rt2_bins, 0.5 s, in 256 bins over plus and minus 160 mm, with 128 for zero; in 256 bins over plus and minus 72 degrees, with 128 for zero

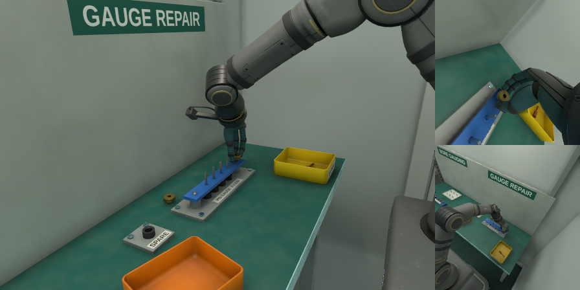R 527 -76 855, 0 0 -100, 12 -99 0, 25, tips 14 20 104, 20 58 105, 5 58 105. Base. Camera 199 552 1142, 48 -80 -35, -86 -51 -3

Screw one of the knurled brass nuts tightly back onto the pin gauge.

0 127 128 127 128 129 220 162 127 127 128 128 129 128 128 128 128 128 128 128
